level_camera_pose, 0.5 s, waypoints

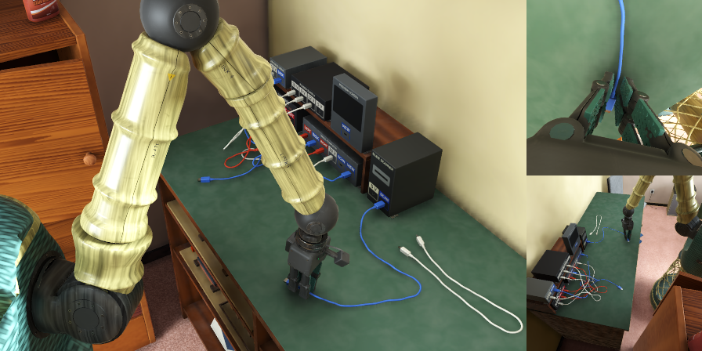R 57 1010 880, -10 99 8, -59 0 -81, 14. Base. Camera 1862, -2 62 78, 100 3 0
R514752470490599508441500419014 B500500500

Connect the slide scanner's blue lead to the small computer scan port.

R515730488492599511414499449007
